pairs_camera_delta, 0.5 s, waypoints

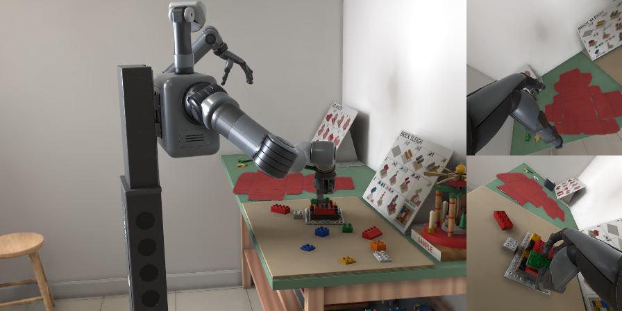R 296 153 1869, 4 97 25, 23 -25 94, 14, tips 17 24 108, 26 65 109, 6 44 68, -13 41 60. L 15 -309 2333, 3 98 21, -96 9 -26, 96, tips 17 13 122, 29 -106 123, 6 -107 125, -18 -107 121. Base. Camera 629, -3 -98 -21

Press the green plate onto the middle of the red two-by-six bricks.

R: position x=+17 y=-1 z=+34 rotation rx=-0.2 ry=+4.0 rz=+0.7 grip=-3 thumb thumb_x=+0 thumb_y=+2 thumb_z=-1 index index_x=+0 index_y=-2 index_z=-1 middle middle_x=+0 middle_y=+0 middle_z=+0 ring ring_x=+0 ring_y=+0 ring_z=+1 | L: position x=+0 y=+0 z=+0 | base forward=+0 left=+0 turn_left=+0.0
